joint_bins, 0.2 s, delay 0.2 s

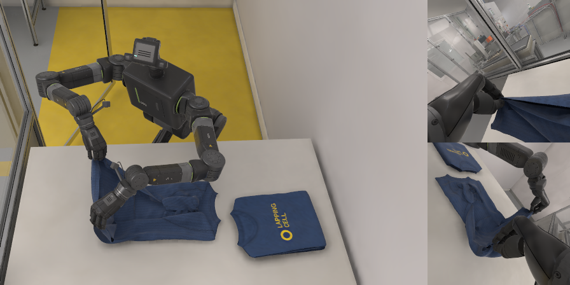R joints 109 23 -72 98 95 -72 9, 475 44 1001, 0 2 -100, 37 93 2, 0, tips 13 39 125, 22 51 126, 3 50 127, -12 47 121, -28 49 109. L joints 107 47 -80 81 71 -50 24, 709 241 1001, 34 -10 -93, -90 25 -36, 0, tips 15 -43 124, 19 -55 126, 6 -49 126, -13 -47 122, -27 -49 110. Torso joints 171. Base. Camera 1249 968 2465, -57 -31 -76, -55 83 8

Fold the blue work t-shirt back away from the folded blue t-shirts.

118 135 124 126 123 133 120 0 128 128 128 128 128 128 128 128 128 128 128 128 128 128 128 121 115 123 115 123 136 130 0 128 128 128 128 128 128 128 128 128 128 128 128 128 128 128 129 128 128 128
